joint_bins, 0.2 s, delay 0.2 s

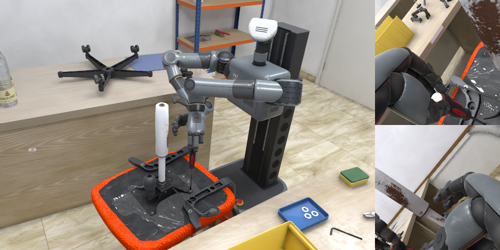R joints 82 53 -112 128 -35 -74 -145, 491 64 849, 45 89 -1, 89 -45 0, 77, tips 17 1 125, 28 94 125, 6 95 125, -17 97 121. L joints 110 68 -96 99 -101 97 -70, 554 209 865, 0 2 -100, -48 -88 -2, 13, tips 18 -33 122, 25 -60 124, 6 -65 125, -14 -43 57. Torso joints 424. Camera 1092 1025 1584, -45 -71 -54, -86 52 3

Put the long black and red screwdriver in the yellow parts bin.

128 128 128 128 128 128 128 220 128 128 128 128 128 128 128 128 128 128 128 128 128 128 128 128 128 128 128 0 128 128 128 128 128 128 128 128 128 128 128 128 128
